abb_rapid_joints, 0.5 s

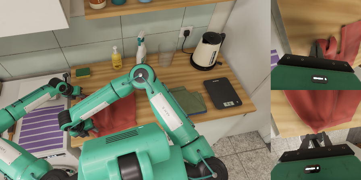R joints 108 -23 -107 90 -72 85 -88, 357 197 957, 8 -30 -95, 24 -92 31, 45. L joints 88 58 -100 100 96 -54 31, 621 274 904, 20 -38 -90, -16 -92 35, 3. Torso joints 627. Base. Camera -24 -6 1871, 56 -4 -83, -10 -99 -2
T_ROB_R: MoveAbsJ [108.3,-22.7,-106.8,90.1,-71.6,85.0,-88.1], vmax, fine, tool0;
T_ROB_R: g_MoveTo 44.9;
T_ROB_L: MoveAbsJ [87.6,58.3,-100.4,100.5,96.4,-54.2,31.2], vmax, fine, tool0;
T_ROB_L: g_MoveTo 3.0;
Set_torso [627.1];
Set_base [0.0,0.0,0.0];

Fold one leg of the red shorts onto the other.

T_ROB_R: MoveAbsJ [105.2,-19.9,-107.9,94.1,-76.8,78.4,-91.3], vmax, fine, tool0;
T_ROB_R: g_MoveTo 38.0;
T_ROB_L: MoveAbsJ [87.6,58.3,-100.5,100.4,96.3,-54.2,31.3], vmax, fine, tool0;
T_ROB_L: g_MoveTo 0.0;
